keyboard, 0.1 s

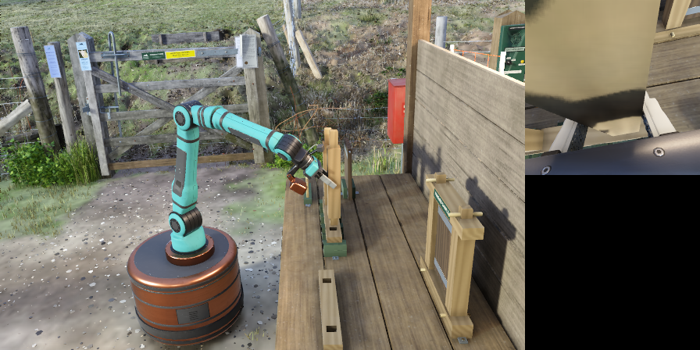R 217 720 1634, 73 68 -6, -5 -2 -100, 54. Base. Camera 1011, -3 38 93, 100 8 0

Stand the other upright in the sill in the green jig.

> f3 s1 x10
